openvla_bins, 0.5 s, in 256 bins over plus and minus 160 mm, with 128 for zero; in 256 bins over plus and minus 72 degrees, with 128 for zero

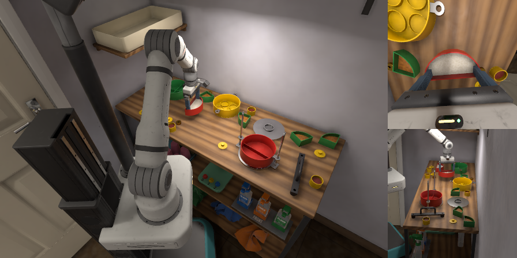R -4 -143 1191, 7 71 70, -44 65 -62, 102. Base. Camera 810, -7 -71 -70

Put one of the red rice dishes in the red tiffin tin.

207 149 67 125 99 100 239 128 128 128
